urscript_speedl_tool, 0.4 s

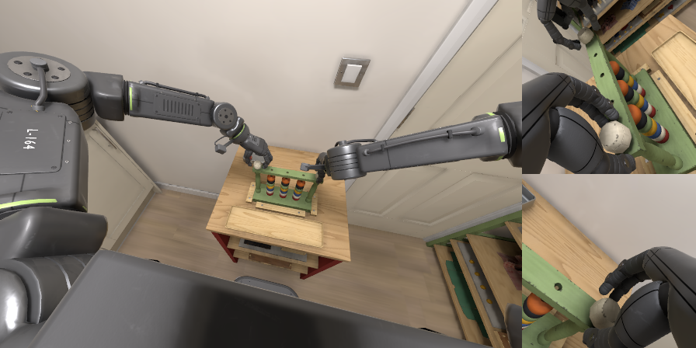R 187 458 327, 0 100 -1, 22 1 97, 36, tips 13 15 105, 20 63 105, 5 64 105, -9 35 51, -18 33 46. L -12 460 372, -2 100 0, -100 -2 8, 36, tips 13 -15 105, 20 -64 106, 6 -63 105, -9 -35 51, -18 -33 46. Base. Head 12 54. Camera 1468, 0 81 58, 100 0 0

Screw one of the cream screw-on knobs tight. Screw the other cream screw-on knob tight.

speedl(in_tool([-0.007, 0.001, -0.001, -0.02, -0.02, -0.95]), a=5) # right
rq_move(140) # right
set_thumb([0.000, 0.000, 0.000]) # right
set_index([0.000, 0.000, 0.000]) # right
set_middle([0.000, 0.000, 0.000]) # right
set_ring([0.000, 0.000, 0.002]) # right
set_little([-0.001, 0.000, 0.002]) # right
speedl(in_tool([0.003, -0.003, -0.001, -0.01, -0.01, -0.94]), a=5) # left
rq_move(139) # left
set_thumb([0.000, 0.000, 0.000]) # left
set_index([0.000, 0.000, 0.000]) # left
set_middle([0.000, 0.000, 0.000]) # left
set_ring([0.000, 0.000, 0.002]) # left
set_little([0.000, -0.003, 0.007]) # left
set_base([0.000, 0.000, 0.000])
set_head([0.00, 0.00])
